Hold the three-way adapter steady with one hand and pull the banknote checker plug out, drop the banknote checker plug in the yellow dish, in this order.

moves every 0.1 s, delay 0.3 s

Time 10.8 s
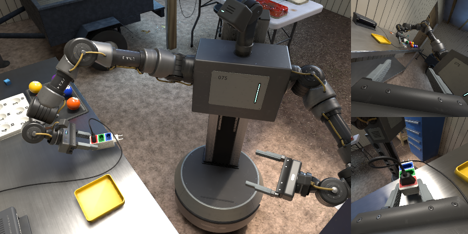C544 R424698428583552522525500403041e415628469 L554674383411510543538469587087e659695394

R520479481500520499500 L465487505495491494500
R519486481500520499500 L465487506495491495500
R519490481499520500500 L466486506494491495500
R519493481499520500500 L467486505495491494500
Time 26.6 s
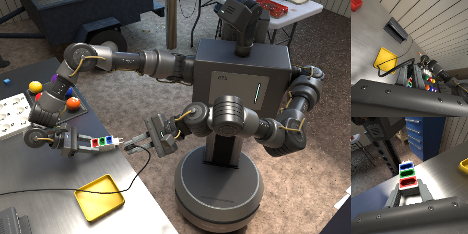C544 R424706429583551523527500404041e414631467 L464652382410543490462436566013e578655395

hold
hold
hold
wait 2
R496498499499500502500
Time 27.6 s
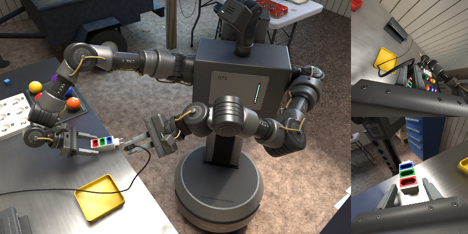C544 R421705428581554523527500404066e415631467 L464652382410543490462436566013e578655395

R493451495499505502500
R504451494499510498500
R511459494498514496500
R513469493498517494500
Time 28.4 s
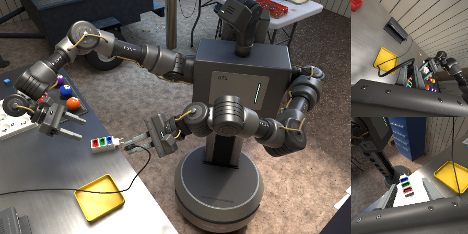C544 R418677423583556501504496400066e416620479 L464652382410543490462436566013e578655395

R514483492498519494500
R513483492498518494500
R513484491497518494500
R512485492497518495500e489540532
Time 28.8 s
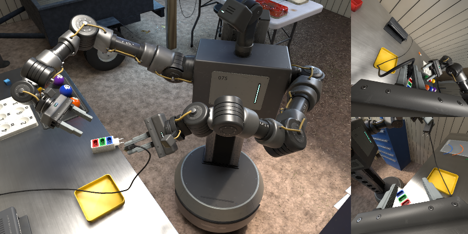C544 R424668419584548474473494404066e410626501 L464652382410543490462436566013e578655395

R511486493498516495500e490543522
R510488494498514496500e492543514
R509490494499512496500e494537508
R509490494499510497500e497524507
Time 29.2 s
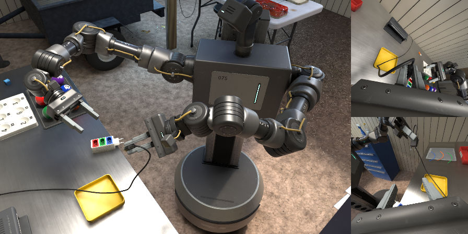C544 R429662415578540451450494414066e406642514 L464652382410543490462436566013e578655395

R509491494498510497500e501511512
R510491494498510497500e503502516
R514488492498513496500e504498519
R519487489498516495500e504499517
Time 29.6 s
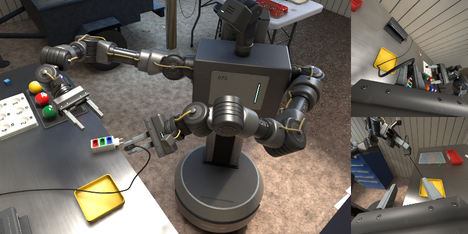C544 R433658412571536439436495423066e405653518 L464652381410543490462436566013e578655395

R527485483497518494500e502500510
R533487479497518495500e498505497
R538493475498513496500
R540498474499508498500
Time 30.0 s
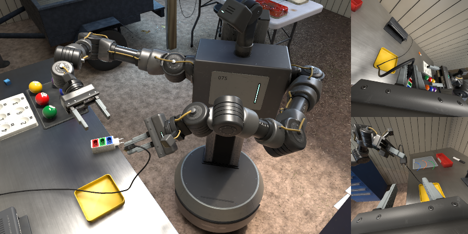C544 R439654409560531426423497436066e406652523 L464652382410543490462436566013e578655395

R535502477499504499500
R526503483
R515501491
hold
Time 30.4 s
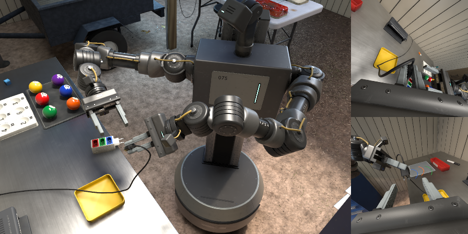C544 R456652397548526416413500450066e403661509 L464652381410543490462436566013e578655395

hold
hold
hold
R505503492
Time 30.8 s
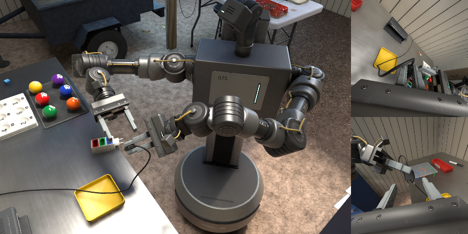C544 R460652395548526416413500451066e402664503 L464652382410543490462436567013e578655395

R510505485500499500492
R513506479
R513506477500500501484
R512504481
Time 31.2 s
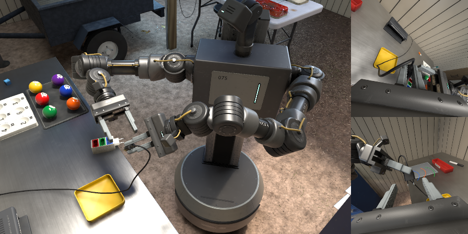C544 R462653392548526416413500450066e402667498 L464652382410543490462436566013e578655395

R509503487
R504501493
R501501498
hold
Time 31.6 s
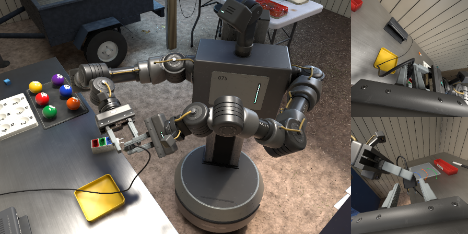C544 R466655384548526416414499450050e404671485 L464652381410543490462436566013e578655395

R501500501500500500460
R501499500500500500460
R500500500500500500460
R500500500500500500460
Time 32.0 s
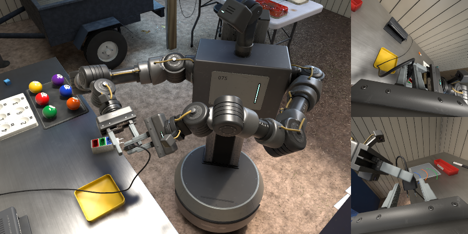C544 R466656384548526416413499450050e404671484 L464652382410543490462436566013e578655395

R501500501500500500490
R501500501500500500490
R501500501500500500490
hold
hold
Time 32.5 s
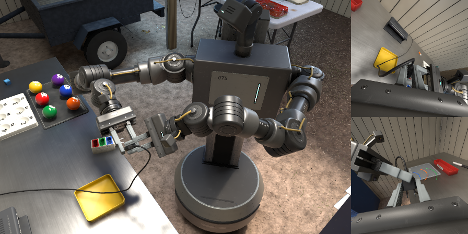C544 R466656383548526416413499450034e404671484 L464652382410543490462436567013e578655395

hold
hold
L500499499500500500531
hold
R501500500500499500500 L500500500
R500499500
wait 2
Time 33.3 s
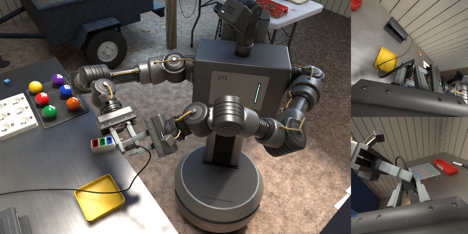C544 R466656384548526416413499450034e404671484 L464652381410543490462436567037e578654395

L507496501
L519491502
R497501499501502500500 L533485503
R491502497502504500500 L542480504
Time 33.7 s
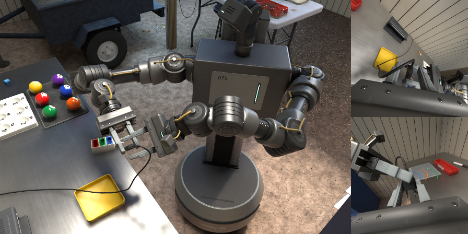C544 R466656383548526416414500450034e404671484 L464652382410543490462436567044e578655395

R482505495504508501500 L543479505e534490487
R474509494507511501500 L537482504500500500500e533487489
R471513493509514501500 L525488503e524489493
R471518493509516501500
